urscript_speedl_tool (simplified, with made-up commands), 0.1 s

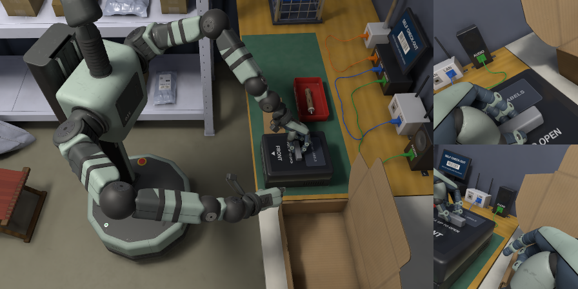R 149 1073 551, 17 81 55, 97 -23 4, 36, tips 13 6 105, 13 72 105, 5 37 62, -8 34 55. L 256 1104 724, 5 89 -45, -100 2 -7, 12, tips 13 -24 104, 20 -49 105, 5 -49 104, -9 -36 47. Base. Camera 1995, -1 83 56, 100 2 0

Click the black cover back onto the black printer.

right: speedl(in_tool([0.000, 0.000, 0.000, 0.00, 0.00, 0.00]), a=5)
right: rq_move(140)
right: set_thumb([0.000, 0.000, 0.000])
right: set_index([0.000, 0.000, 0.000])
right: set_middle([0.000, 0.000, 0.000])
right: set_ring([0.000, 0.000, 0.000])
left: speedl(in_tool([-0.008, -0.001, 0.018, 0.00, 0.00, 0.00]), a=5)
left: rq_move(254)
left: set_thumb([0.000, 0.000, 0.000])
left: set_index([0.000, 0.000, 0.000])
left: set_middle([0.000, 0.000, 0.000])
left: set_ring([0.000, 0.000, 0.000])
set_base([0.000, 0.000, 0.00])
